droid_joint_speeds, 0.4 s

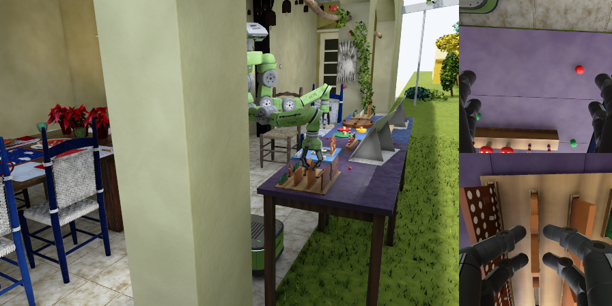R joints 24 13 66 23 134 129 -69, 554 -406 907, 0 0 -100, -100 1 0, 18, tips 19 -17 146, 18 16 147, -18 16 147, -18 -17 146. L joints 44 -9 80 41 121 146 -13, 400 502 931, 0 0 -100, 0 100 0, 126, tips 18 74 147, 18 -74 147, -18 -74 147, -18 74 147. Torso joints 704. Base. Camera 972 -2005 1447, -46 84 -27, 88 47 -4

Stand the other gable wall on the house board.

[0.00, -0.01, 0.00, 0.01, 0.01, -0.01, 0.01, 0.96, 0.000, 0.012, 0.000, 0.000, -0.014, 0.000, 0.000, -0.014, 0.000, 0.000, 0.015, 0.000, 0.00, 0.00, 0.00, 0.00, 0.00, 0.00, 0.00, 0.00, 0.000, 0.000, 0.000, 0.000, 0.000, 0.000, 0.000, 0.000, 0.000, 0.000, 0.000, 0.000, 0.000, 0.000, 0.000, 0.000]
